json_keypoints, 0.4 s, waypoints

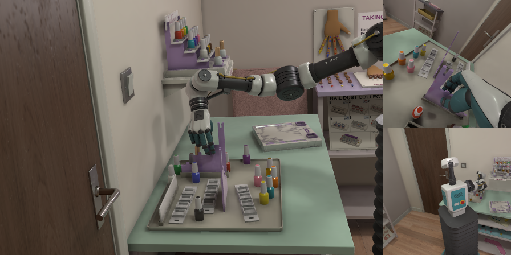R 448 -559 106, -11 14 -98, 77 64 0, 10, tips 15 34 125, 24 60 125, 6 58 126, -10 40 66, -21 39 60. Base. Camera 1458 588 691, -60 -74 -31, -75 65 -8
{"arm": {"points": [460.4, -575.8, 224.5, 436.1, -568.9, 106.2, 459.0, -549.9, 106.4], "thumb": [15.1, 34.4, 124.5], "index": [23.8, 60.3, 125.3], "middle": [6.0, 58.0, 125.7], "ring": [-9.7, 40.1, 65.8], "little": [-21.4, 39.1, 59.9]}, "base": [0.0, 0.0, 0.000]}

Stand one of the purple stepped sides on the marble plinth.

{"arm": {"points": [461.3, -575.8, 224.2, 439.7, -566.6, 106.0, 455.5, -553.5, 106.0], "thumb": [15.0, 36.8, 124.5], "index": [23.8, 52.4, 125.3], "middle": [6.1, 53.8, 125.0], "ring": [-9.8, 40.0, 66.0], "little": [-21.2, 39.0, 59.5]}, "base": [0.0, 0.1, 0.000]}
